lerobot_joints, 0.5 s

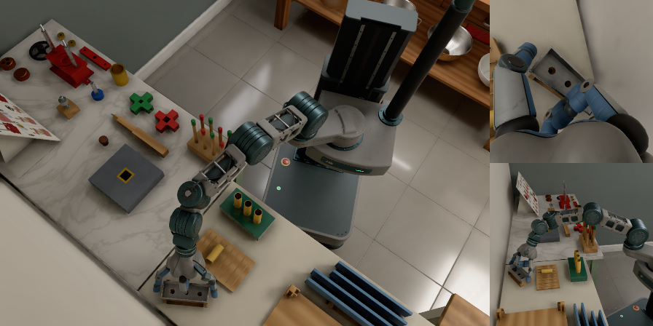R joints 62 -31 59 51 -29 39 72, 740 -359 48, 55 10 -83, 19 -98 0, 155, tips 0 -87 158, -23 0 95, 0 87 158, 17 0 123. Torso joints 515. Base. Camera 894 -172 1335, -43 -9 -90, -27 96 3
{"j1.pos": 62.1, "j2.pos": -30.7, "j3.pos": 59.4, "j4.pos": 51.0, "j5.pos": -28.6, "j6.pos": 39.4, "j7.pos": 71.9, "grip.pos": 97, "thumb_x.pos": 0.0, "thumb_y.pos": -87.0, "thumb_z.pos": 157.8, "index_x.pos": -22.5, "index_y.pos": 0.0, "index_z.pos": 94.5, "middle_x.pos": 0.0, "middle_y.pos": 87.1, "middle_z.pos": 157.5, "ring_x.pos": 17.3, "ring_y.pos": 0.0, "ring_z.pos": 123.2, "t1.pos": 514.8, "forward.pos": 0.0, "left.pos": 0.0, "turn_left.pos": 0.0}

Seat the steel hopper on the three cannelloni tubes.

{"j1.pos": 62.1, "j2.pos": -30.8, "j3.pos": 59.4, "j4.pos": 51.1, "j5.pos": -28.5, "j6.pos": 39.4, "j7.pos": 71.9, "grip.pos": 77, "thumb_x.pos": 0.0, "thumb_y.pos": -76.3, "thumb_z.pos": 158.0, "index_x.pos": -23.5, "index_y.pos": 0.0, "index_z.pos": 98.5, "middle_x.pos": 0.0, "middle_y.pos": 70.2, "middle_z.pos": 161.3, "ring_x.pos": 23.8, "ring_y.pos": 0.0, "ring_z.pos": 113.0, "t1.pos": 514.8, "forward.pos": 0.1, "left.pos": 0.0, "turn_left.pos": 0.0}
